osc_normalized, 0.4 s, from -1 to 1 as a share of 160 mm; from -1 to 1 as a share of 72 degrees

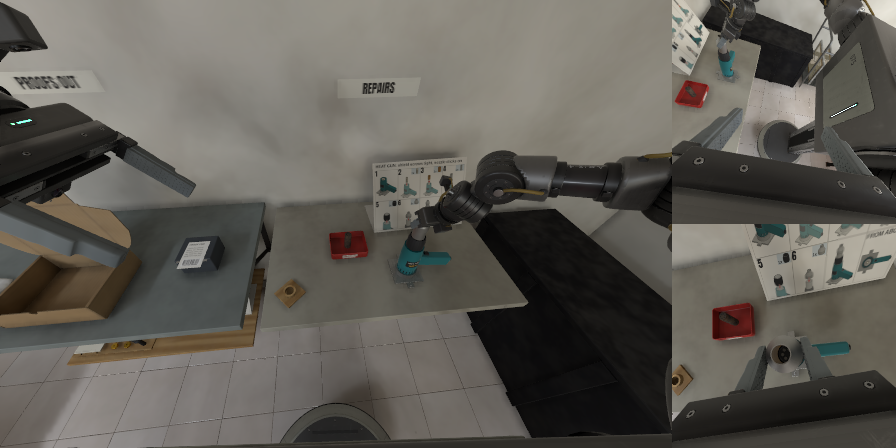R 616 -279 1015, 53 9 -84, 17 -99 0, 45. L 313 189 1344, -10 -74 -67, -99 1 13, 110. Base. Camera 131 -1 1503, 71 -2 -71, -2 -100 0

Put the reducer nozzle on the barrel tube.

[0.000, 0.001, -0.041, 0.000, 0.000, 0.000, 0.35, 0.000, 0.000, 0.000, 0.000, 0.000, 0.000, -1.00, 0.000, 0.000, 0.000]
